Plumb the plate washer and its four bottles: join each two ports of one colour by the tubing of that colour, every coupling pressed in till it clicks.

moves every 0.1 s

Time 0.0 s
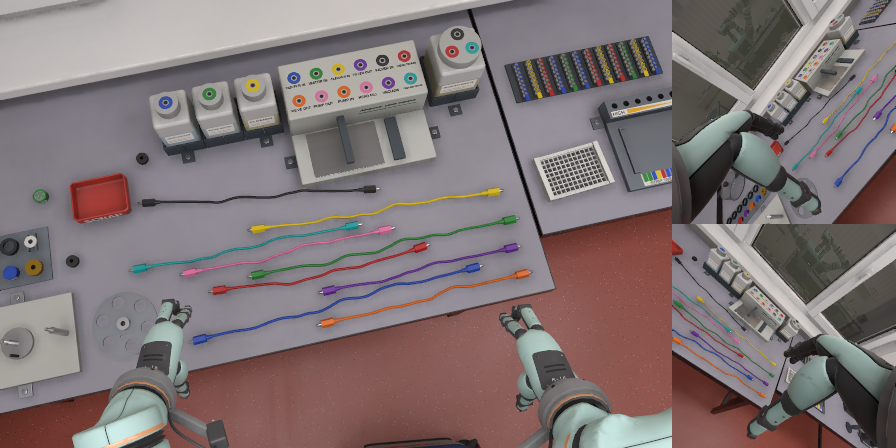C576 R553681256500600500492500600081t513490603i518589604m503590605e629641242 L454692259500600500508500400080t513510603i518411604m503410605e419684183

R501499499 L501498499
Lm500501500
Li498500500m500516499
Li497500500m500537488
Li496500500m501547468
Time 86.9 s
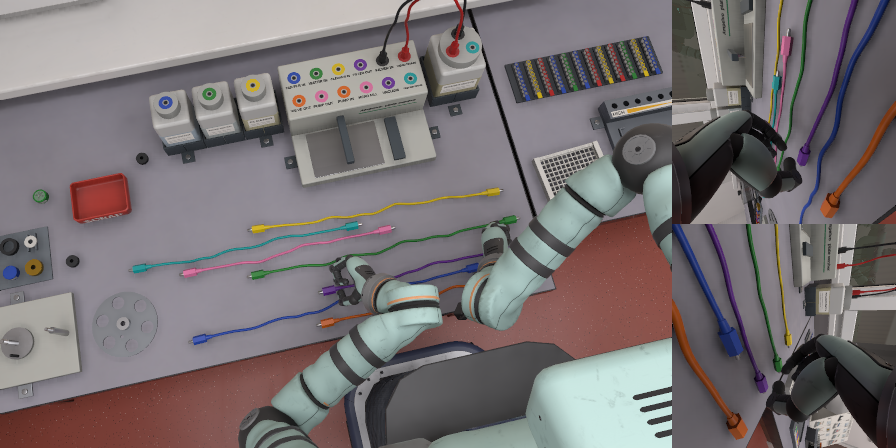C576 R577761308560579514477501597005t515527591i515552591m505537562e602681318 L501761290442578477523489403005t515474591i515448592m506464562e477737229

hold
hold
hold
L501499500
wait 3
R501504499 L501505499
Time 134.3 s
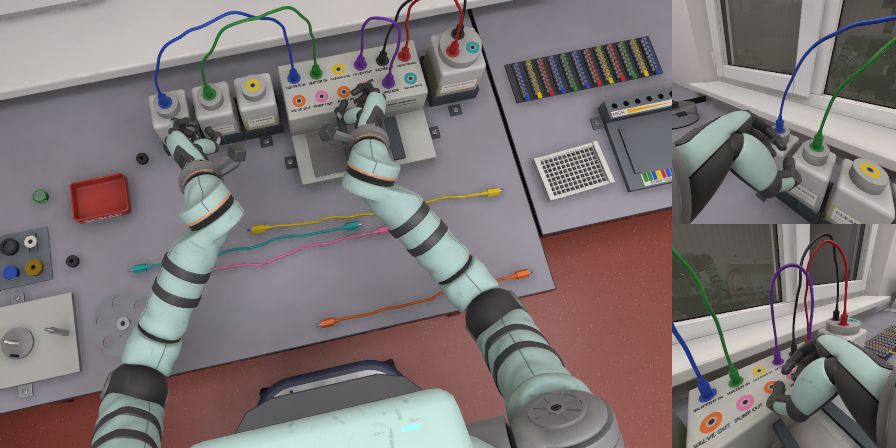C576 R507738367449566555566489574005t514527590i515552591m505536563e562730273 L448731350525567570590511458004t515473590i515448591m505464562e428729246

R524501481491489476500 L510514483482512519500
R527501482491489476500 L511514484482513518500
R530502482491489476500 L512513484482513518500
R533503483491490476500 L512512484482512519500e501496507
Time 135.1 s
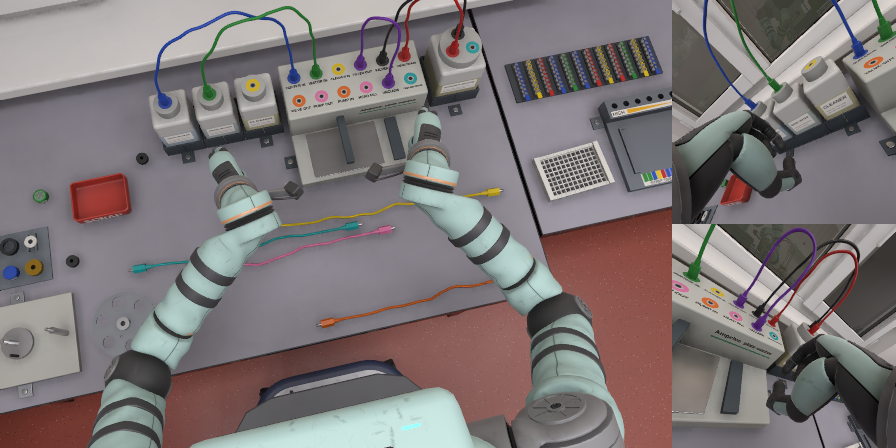C576 R538743352500597524524477594005t514527590i515552591m505536563e584727271 L458744335493598518556519419004t515473590i515448591m505464562e430726250

R536512482490490476500e526491496 L514512483483512518500e508494510
R534514481490490477500 L514513483482512518500e514497508
R533515481491490477500 L513515482482512518500e516498506
R531516480491490477500 L513516482482512518500
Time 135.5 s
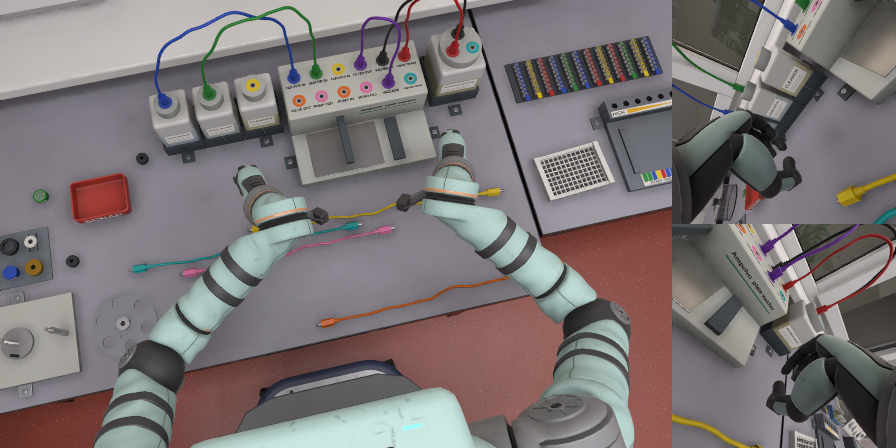C576 R553749345528595515505484599005t514527590i515552591m505536563e596723268 L463750328470595498538510408004t515473590i515448591m505464562e435725253

R529517480491490478500 L512516482483512517500
R528518482492491480500 L511516483485511516500
R527518483494493482500 L511517484487509513500
R522515485495495487500 L509514486491506510500
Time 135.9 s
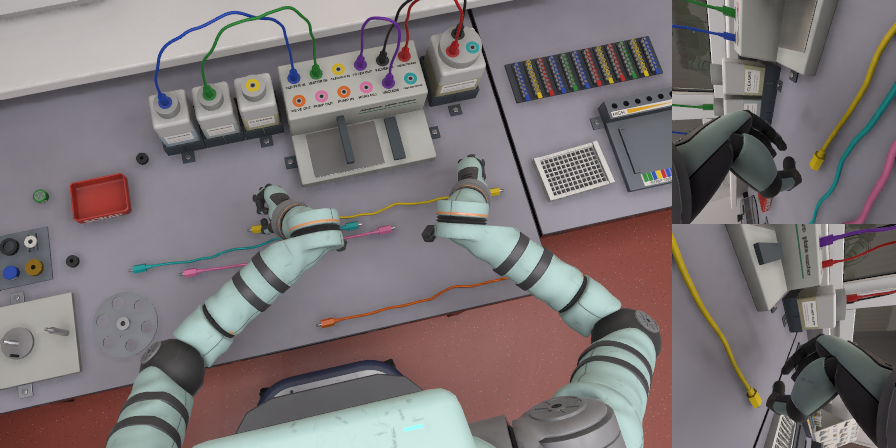C576 R568758336556582510487497599005t514527590i515552591m505536563e605720264 L468758320445582483520493402004t515473590i515448591m505464562e442725253

R514511489496497492500 L505510490494504506500
R508505494498498495500 L503505494496502503500
R502501497 L501501497499501501500
hold
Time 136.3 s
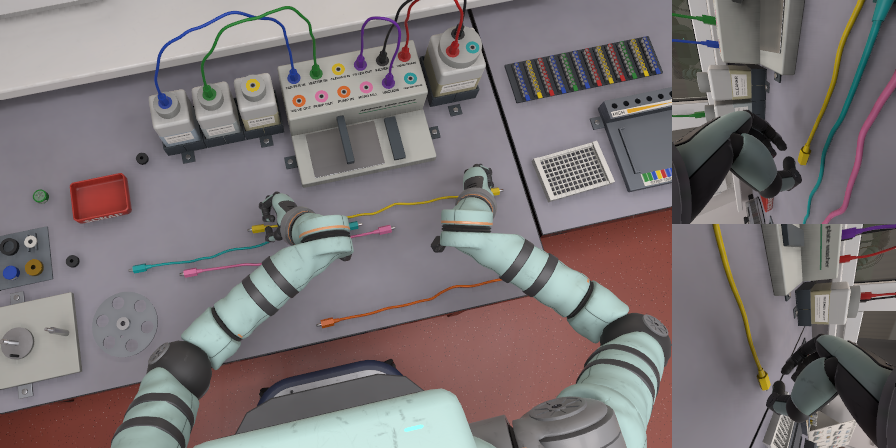C576 R571761334561579509484501599005t514527590i515552591m505536563e607719262 L469760318440578481517490402004t515473590i515448591m505464562e444726253

hold
R500498499
R500501499 L499502500502500500500
R499507500501500500500 L498508500505501500500
R498512501e499500503 L498513500506501500500
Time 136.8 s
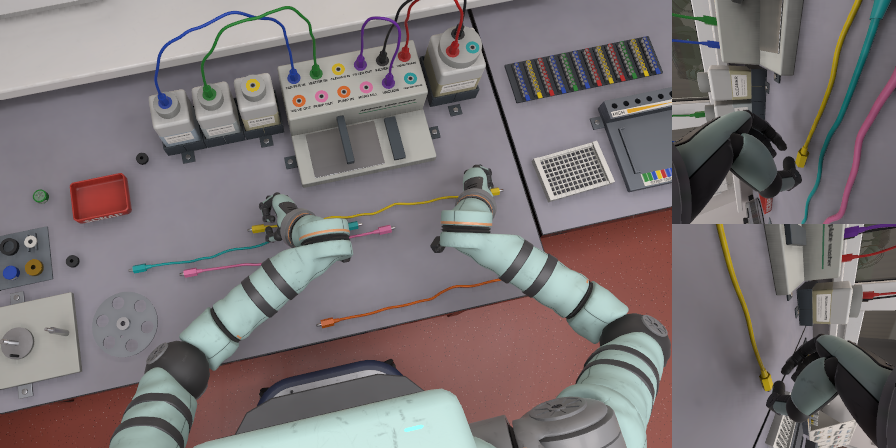C576 R571763334561579510484500599005t514527590i515552591m505536563e607719262 L469762318440579484517493402004t515473590i515448591m505464562e443726253

R498514500 L498515500506501501500e493499502
R499512500 L498514500505501501500e495498503
R500508500 L499510499e498498501
R499503499 L500505498e500499501
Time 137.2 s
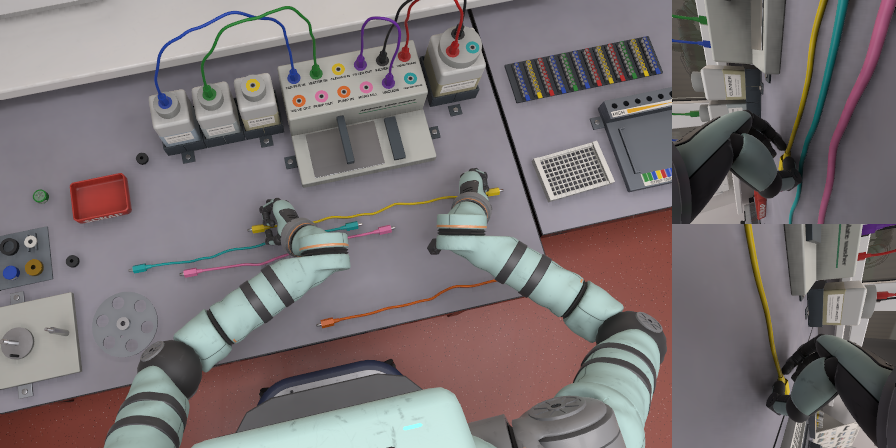C576 R571768335561579510484500599005t514527590i515552591m505536563e606720263 L469769319439579490516500401004t514473590i515448591m505464562e441726253

R499500498
Lt501501500
hold
Ri500500501
Rt501503500i501496500 Lt500496501i500504501
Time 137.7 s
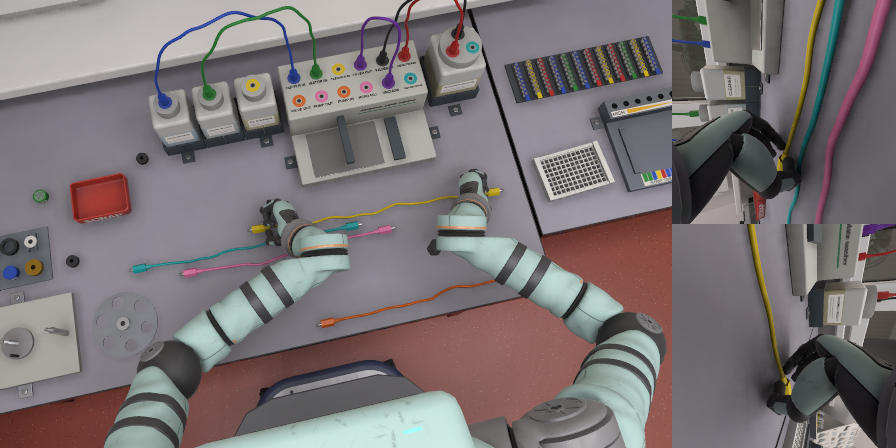C576 R571769335561579510484500599004t514527590i515552591m505536563e606720263 L469769318439579490516500401004t514473590i515448591m505464562e441726253

R500500499 L500501499
Rt500504500i500495500 Li500505500
R500500499i500496500 Lt501497500i501505500
Rt500503501i500496501 L499501498t501497500i501505500
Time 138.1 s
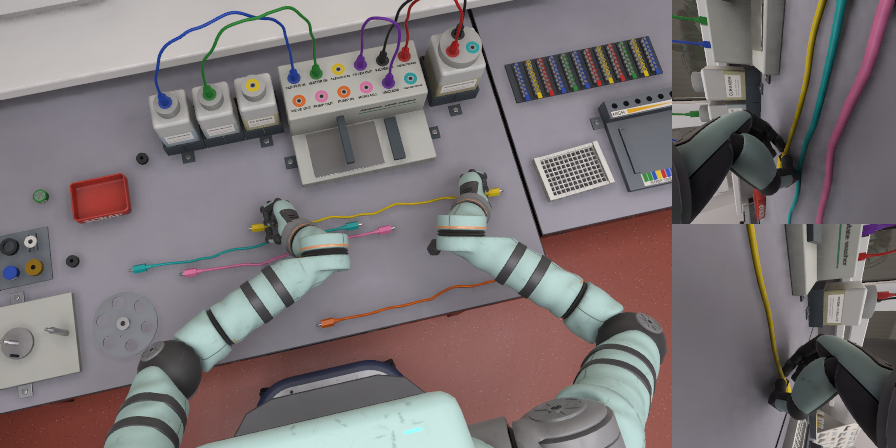C576 R571769335560579510484500599000t514531590i515548591m505536563e606720263 L469769319439579491516500401000t514469591i515452592m505464562e441726253

R500499499t501498500i500500501 L499500498t501500500i500503500
R500498499t501503498i501496498m500500499 L499499498t501498498i500503498
R500497499t501507496i501493496m500500497 L499498498t501494496i501507496m500500498
R500494499t501510495i502491495 L499495499t502491495i502509495m500500497
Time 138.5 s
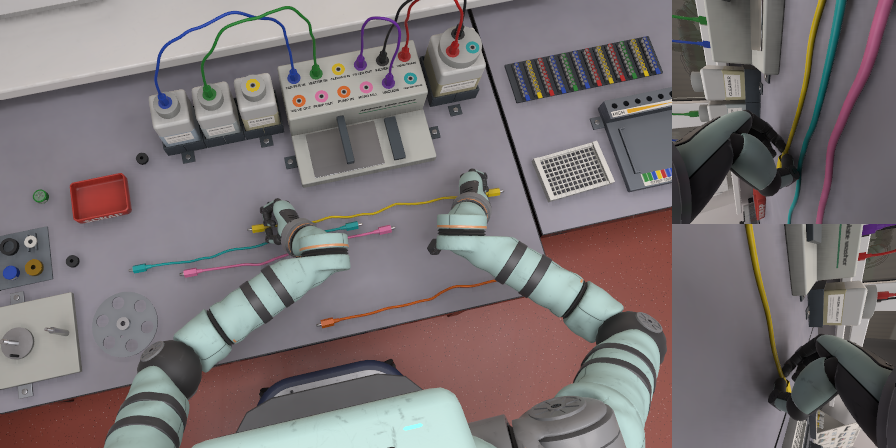C576 R571768335561579510484500599000t515531590i516546591m505536561e606720263 L469768318439579490516500401000t514469590i516453591m505464561e441726253

R499489499t501506497i501494497m500500497 L500489500t501494497i501506497
R497483501t500503499i500497499m500500497 L501483501t501497499i501503499m500500497
R496478503 L501479503i500503499
R496478503m500500497 L501479503m500500497
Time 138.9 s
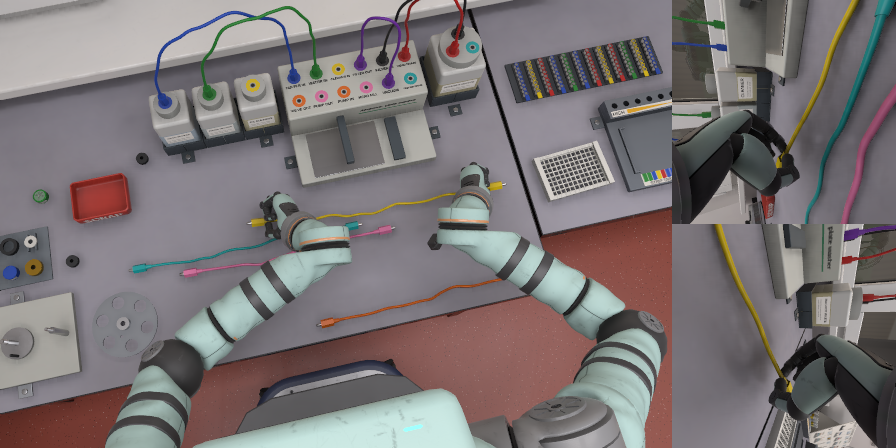C576 R570761336560579510484500599000t514531590i516546591m505536557e606719263 L469761320439579490516500401000t515469590i516453591m505464558e441726253

R497483502t501504498i501496498 L500483502t500496498
R497489501 L500489501
Rm500500498 Li501504498m500500498
hold
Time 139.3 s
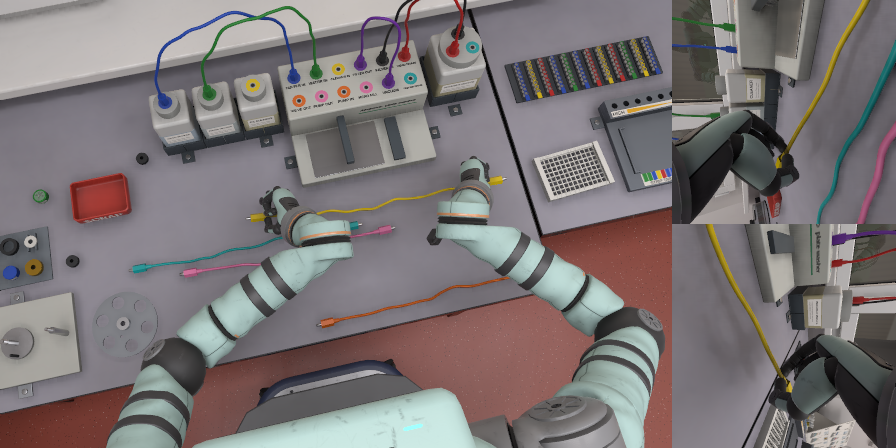C576 R569758337561579510484500599000t515531590i516546591m505536555e606719264 L469758320439579490516500401000t514469590i516453591m505464555e442725254

hold
Rm500501499
Lt501496498m500499499
L499499499
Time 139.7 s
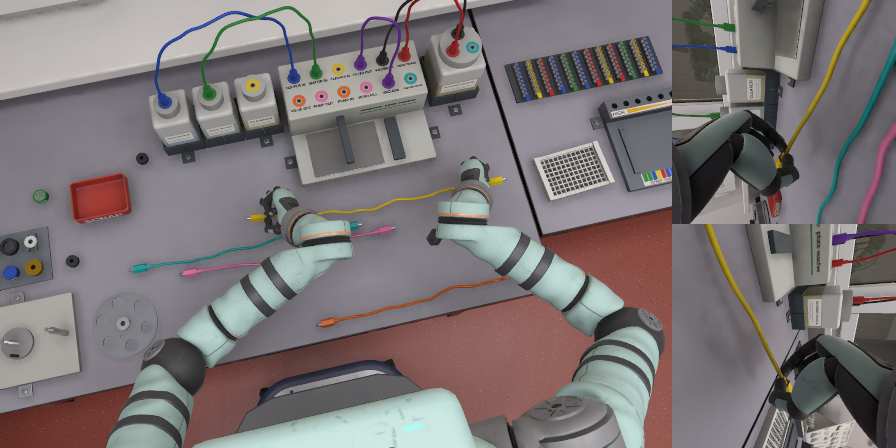C576 R569758337561579510484500599000t515531590i516546591m505537554e606719264 L469758320439579490516500401000t514469590i516453591m505464554e442725254

hold
hold
R496495502502499504500 L497494502502500496500
R494491505503499509500 L494489505505500491500
